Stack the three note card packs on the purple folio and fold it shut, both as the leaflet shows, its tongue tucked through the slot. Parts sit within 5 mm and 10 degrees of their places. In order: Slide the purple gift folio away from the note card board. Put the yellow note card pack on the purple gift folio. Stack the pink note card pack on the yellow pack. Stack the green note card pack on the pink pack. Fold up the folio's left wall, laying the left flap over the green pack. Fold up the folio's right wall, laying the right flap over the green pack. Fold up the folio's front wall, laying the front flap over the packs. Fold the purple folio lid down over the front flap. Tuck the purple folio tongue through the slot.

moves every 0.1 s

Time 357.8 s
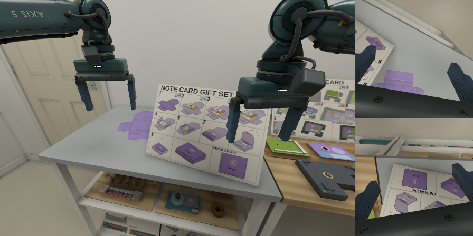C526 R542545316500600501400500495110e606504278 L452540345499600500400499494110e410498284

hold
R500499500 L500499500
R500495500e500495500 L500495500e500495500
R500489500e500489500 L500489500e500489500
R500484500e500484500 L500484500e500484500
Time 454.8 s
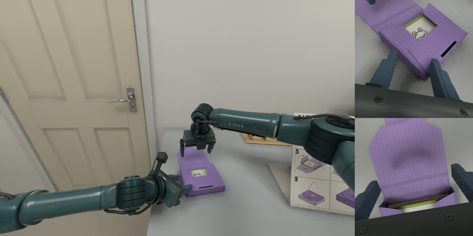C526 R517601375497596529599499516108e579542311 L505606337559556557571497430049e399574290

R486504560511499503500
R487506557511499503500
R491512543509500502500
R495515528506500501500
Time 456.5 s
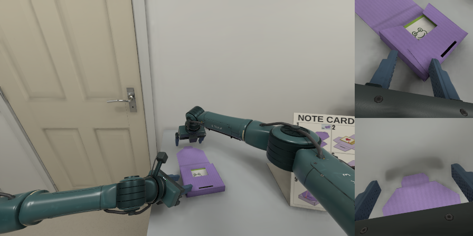C526 R512607398493590543599500516108e561550315 L505606337559556557571497430048e399574290

R498511500500500500460
R499510500500500500461
R499510500
R500510500
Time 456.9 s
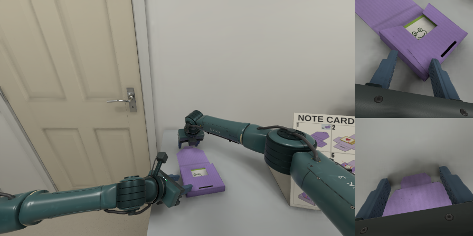C526 R511612398493590543599500516071e560552315 L505606337559556557571497430048e399574290

R500506500
R503505501
L500503501
hold
hold
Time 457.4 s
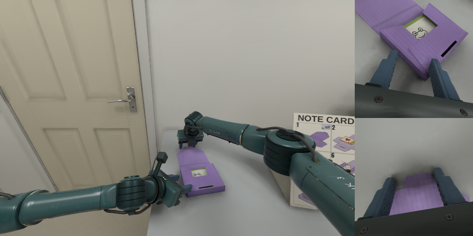C526 R510612398492590544599501517059e560552315 L505606337559556557571497430049e399574290

R504502501
R504499501
R504500501
R501501500
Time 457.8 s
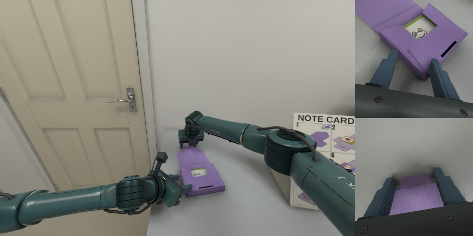C526 R511612398492590543599500516059e561552315 L505606337559556557571497430049e399574290

R500502500
hold
hold
R500502500499500500479
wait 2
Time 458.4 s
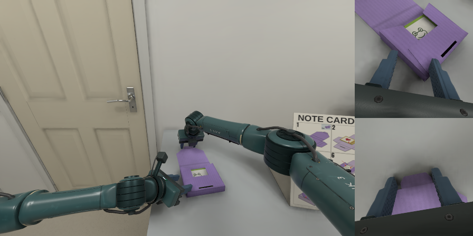C526 R511612398492590543599501516049e560552315 L505606337559556557571497430048e399574290

R502501501500501499500 L500503500
hold
hold
hold
hold
